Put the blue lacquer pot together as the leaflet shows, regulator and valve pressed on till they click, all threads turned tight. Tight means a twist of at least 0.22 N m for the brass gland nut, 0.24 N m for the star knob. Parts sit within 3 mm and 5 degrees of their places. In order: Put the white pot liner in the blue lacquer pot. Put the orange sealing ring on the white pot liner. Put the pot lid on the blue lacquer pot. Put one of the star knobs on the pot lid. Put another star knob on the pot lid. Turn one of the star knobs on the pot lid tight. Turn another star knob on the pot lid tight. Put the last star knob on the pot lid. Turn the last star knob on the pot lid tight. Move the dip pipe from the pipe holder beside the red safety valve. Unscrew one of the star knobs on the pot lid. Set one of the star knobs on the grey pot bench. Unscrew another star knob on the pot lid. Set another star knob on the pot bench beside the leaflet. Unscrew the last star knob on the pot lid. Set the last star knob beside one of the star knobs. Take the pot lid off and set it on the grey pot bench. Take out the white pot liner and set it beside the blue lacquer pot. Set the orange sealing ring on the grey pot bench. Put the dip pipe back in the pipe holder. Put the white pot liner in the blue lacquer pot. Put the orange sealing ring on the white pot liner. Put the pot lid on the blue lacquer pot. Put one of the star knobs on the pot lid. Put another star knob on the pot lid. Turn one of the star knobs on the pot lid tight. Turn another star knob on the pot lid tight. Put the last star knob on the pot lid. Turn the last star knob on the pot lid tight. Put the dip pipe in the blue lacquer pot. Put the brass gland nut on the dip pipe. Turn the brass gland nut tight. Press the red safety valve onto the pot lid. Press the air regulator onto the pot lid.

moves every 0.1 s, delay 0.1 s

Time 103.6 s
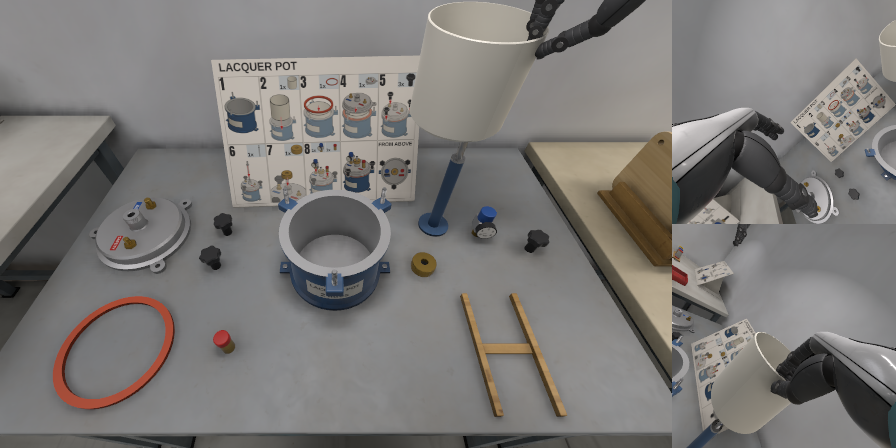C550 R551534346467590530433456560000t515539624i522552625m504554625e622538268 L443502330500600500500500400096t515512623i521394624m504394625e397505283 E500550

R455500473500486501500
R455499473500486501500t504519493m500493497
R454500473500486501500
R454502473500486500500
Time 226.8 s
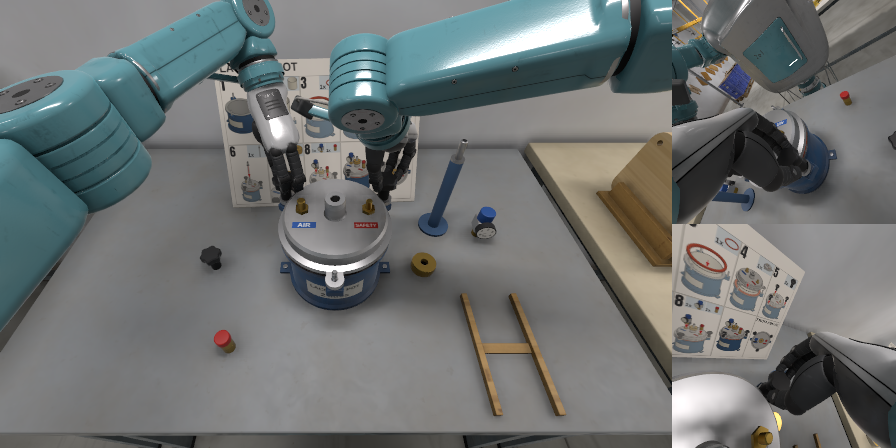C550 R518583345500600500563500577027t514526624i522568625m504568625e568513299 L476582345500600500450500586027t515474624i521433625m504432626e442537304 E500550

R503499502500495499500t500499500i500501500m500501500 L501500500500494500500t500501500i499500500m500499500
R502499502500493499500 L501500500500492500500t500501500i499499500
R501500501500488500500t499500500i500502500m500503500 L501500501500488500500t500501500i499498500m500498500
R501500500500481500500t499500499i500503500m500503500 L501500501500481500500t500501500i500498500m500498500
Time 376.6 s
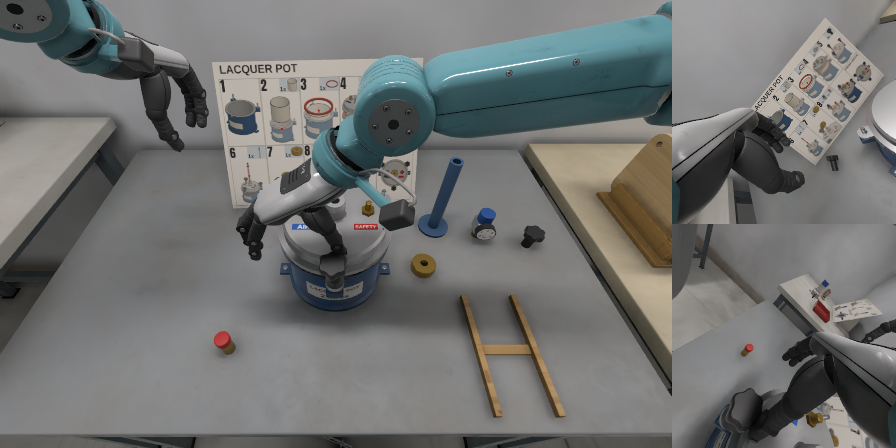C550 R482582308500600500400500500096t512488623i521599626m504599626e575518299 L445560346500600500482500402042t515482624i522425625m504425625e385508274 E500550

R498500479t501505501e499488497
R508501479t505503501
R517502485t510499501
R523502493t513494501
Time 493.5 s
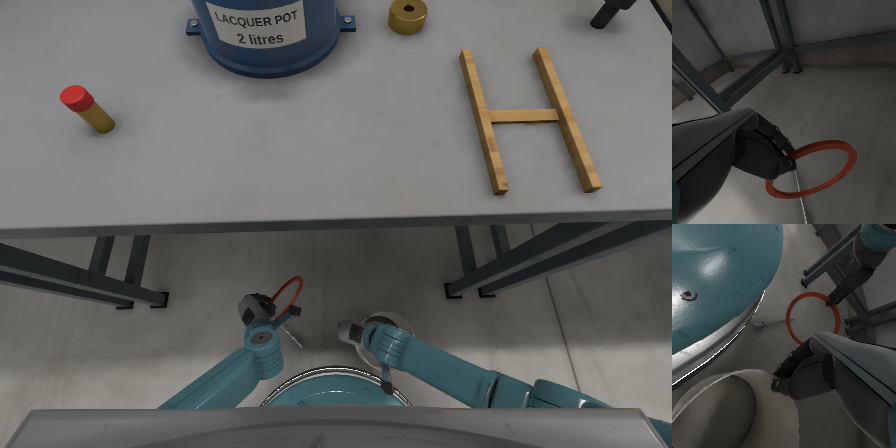C568 R513709260525596510407521530000t515542625i521553625m504554625e567605227 L455701277523594525586492449001t514461624i522446625m503444625e430604214 E500568

hold
B500501499
B500502498
B500504497
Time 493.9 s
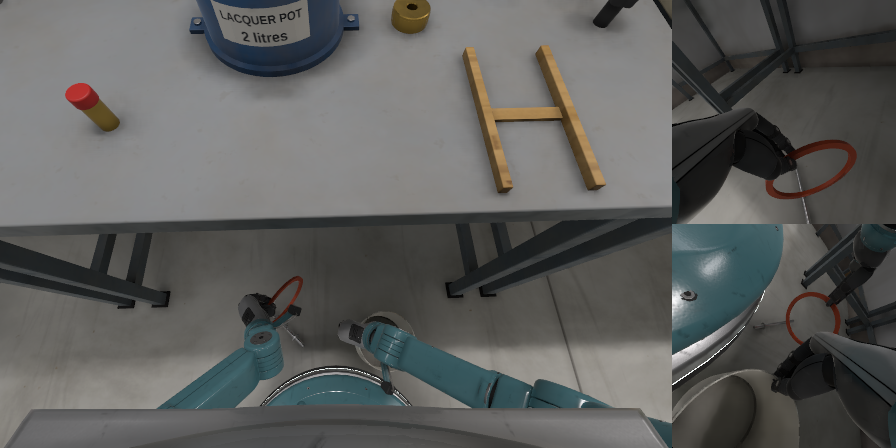C568 R513709260525596510407521530000t515542625i521553625m504554625e567605227 L455701277523594525586492449001t514461624i522446625m503444625e430604214 E500568

B499506496
B499507495
B499509494
B499510494
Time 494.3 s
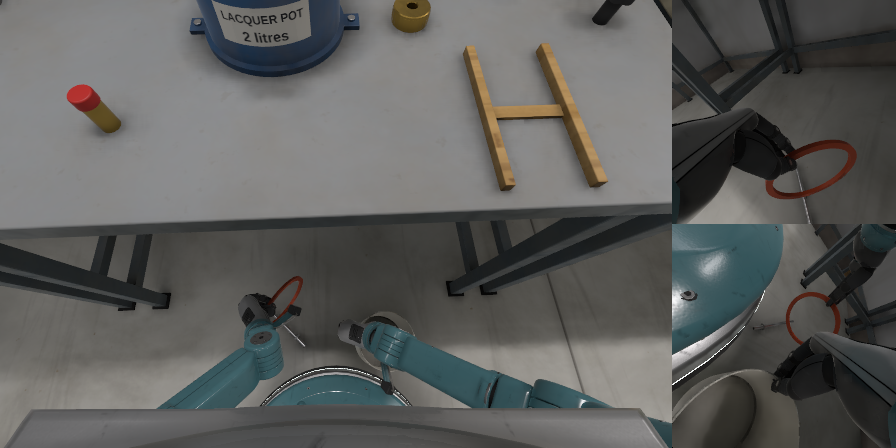C568 R513709260525596510407521530000t515542625i521553625m504554625e567605227 L455701277523594525586493449001t514461624i522446625m503444625e429604214 E500568

B498511493
B498512492
B498513491
B499514491
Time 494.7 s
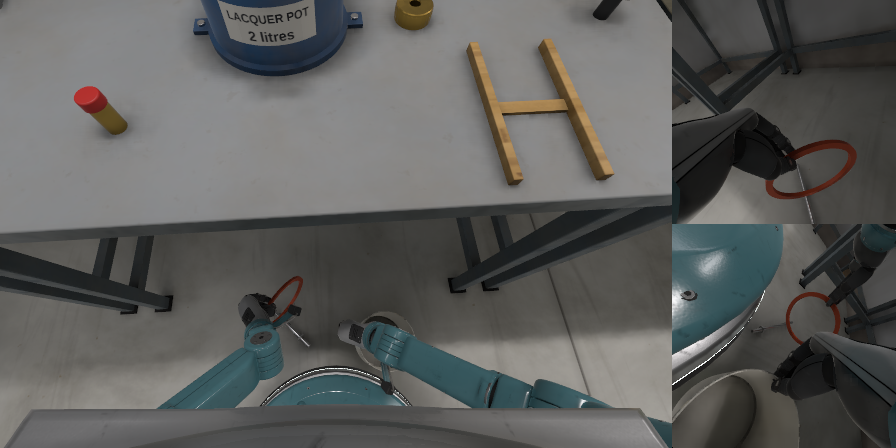C568 R513709260525596510407521530000t515542625i521553625m504554625e567605227 L455701277523594525586492449001t514461624i522446625m503444625e430604214 E500568

B499515490
B498515489
B498516489
Lt505474488 B498516489
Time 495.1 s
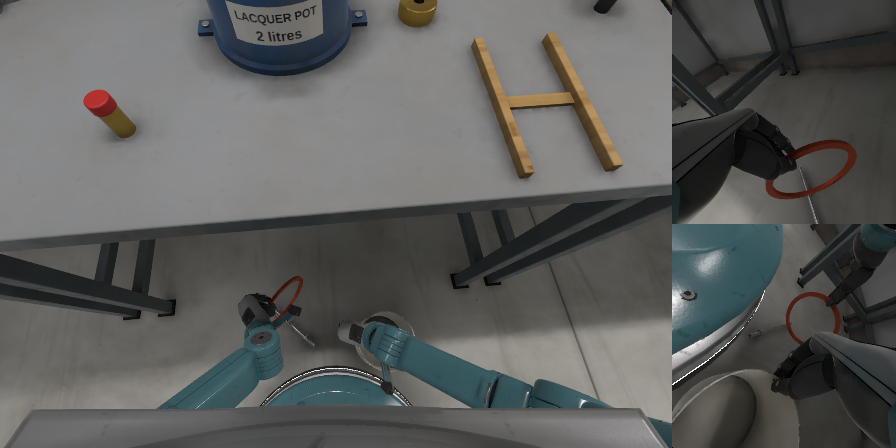C568 R513709260525596510407521530000t515542625i521553625m504554625e566605227 L455701277523594525586492449001t514461624i522446625m503444625e429604214 E500568

B498516489
B498516489
B498517490
B498516490
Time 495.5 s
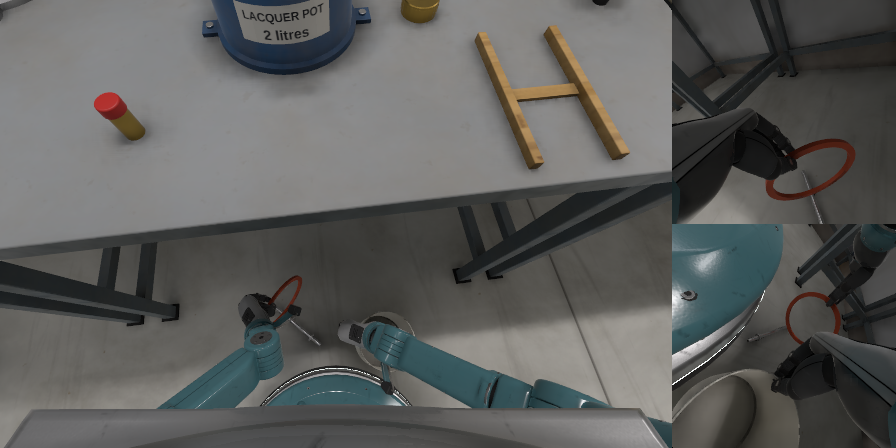C568 R513709260525596510407521530000t515542625i521553625m504554625e567605227 L455701277523594525586492449001t515461624i522446625m503444625e430604214 E500568

B498516489
B498515490
B498514491
B498513491
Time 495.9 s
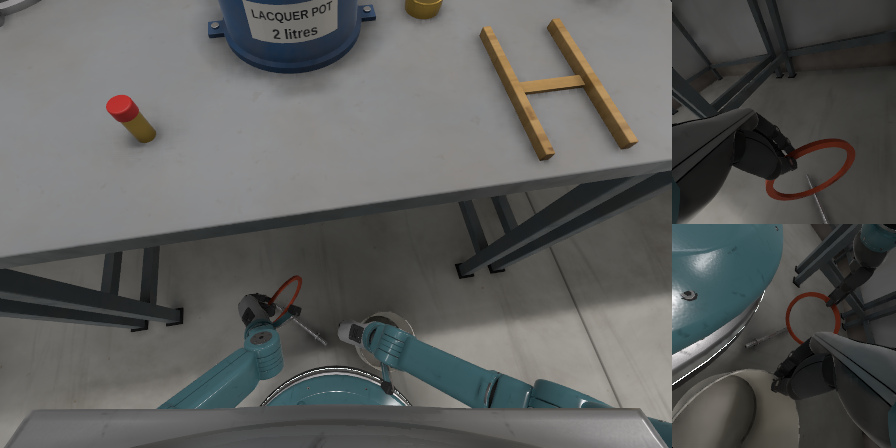C568 R513709260525596510407521530000t515542625i521553625m504554625e567605227 L455701277523594525586492449001t515461624i522446625m503444625e430604214 E500568

B498512491
B499512492
B499510493
B499509494
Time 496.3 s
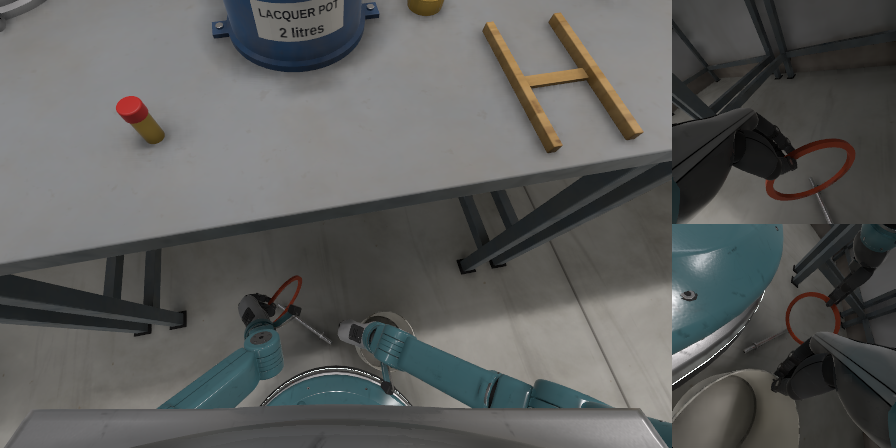C568 R513709260525596510407521530000t515542625i521553625m504554625e567605227 L455701277523594525586492449001t515461624i522446625m503444625e429604214 E500568

B499507495
B499506496
B499505497
hold
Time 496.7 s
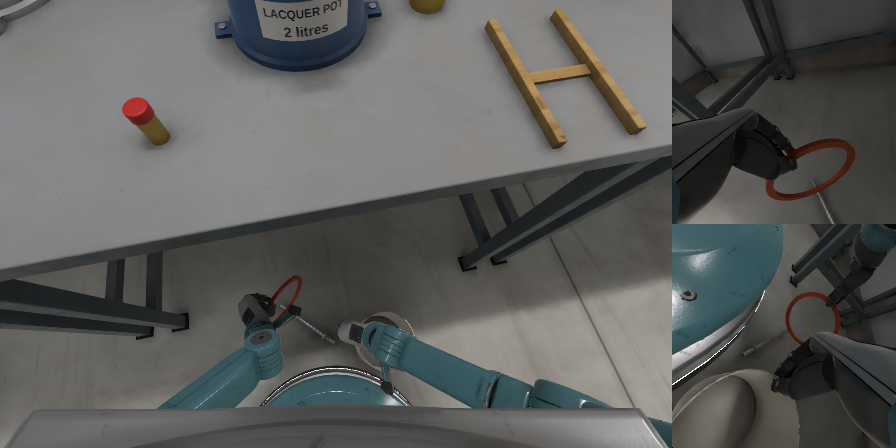C568 R513709260525596510407521530000t515542625i521553625m504554625e567605227 L455701277523594525586492449001t515461624i522446625m503444625e430604214 E500568

B500501499
Lt504473488i498516492 B500501499
B500502498
B500504497
